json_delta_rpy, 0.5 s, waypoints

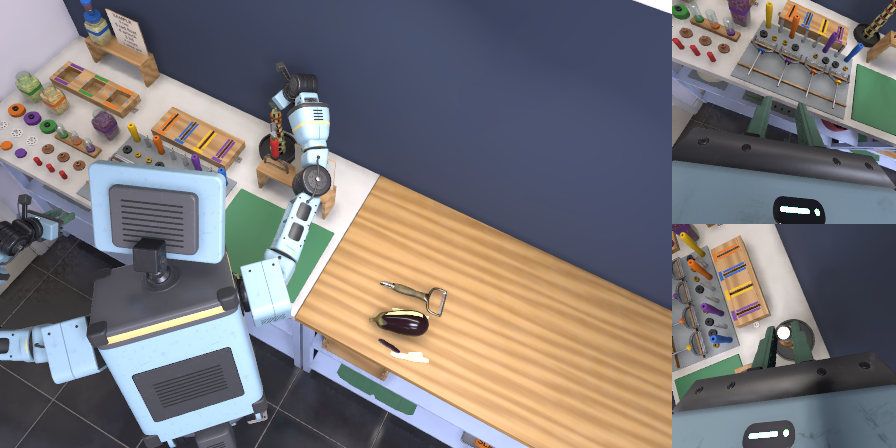R 709 -447 280, 51 33 -80, 55 -83 1, 21. L 464 263 259, 62 -46 -64, -59 -81 1, 34. Base. Camera -488 -198 1612, 45 -20 -87, -31 -95 5

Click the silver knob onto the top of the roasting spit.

{"right": {"position": {"x": 3.0, "y": 1.5, "z": -19.8}, "rotation": {"roll": 0.0, "pitch": -0.1, "yaw": -0.1}, "grip": 0.00}, "left": {"position": {"x": -0.5, "y": -0.5, "z": 0.3}}}
